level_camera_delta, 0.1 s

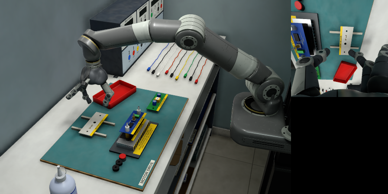R -221 819 1209, -1 100 0, -93 -1 36, 58, tips 0 -42 176, 30 123 158, 0 39 178, -30 125 157. Base. Camera 992, -1 55 83, 100 1 0

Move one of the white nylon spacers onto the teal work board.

R540493465500500499480t500512500i500502499m500488500r500500500 B500500500
